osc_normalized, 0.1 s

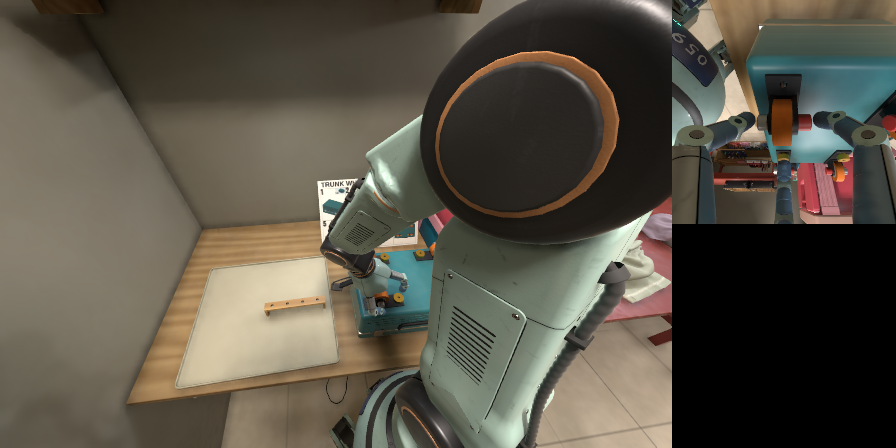R 201 -129 205, -24 -40 -88, 52 -82 23, 74, tips 0 -45 147, 39 23 147, -39 23 147. Base. Camera 38 160 757, 58 -44 -69, -60 -80 0

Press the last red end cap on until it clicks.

[0.000, 0.000, 0.000, 0.000, 0.000, 0.000, 0.09, 0.000, 0.016, 0.006, 0.007, -0.001, 0.006, -0.006, -0.001, 0.006, 0.000, 0.000, 0.000]
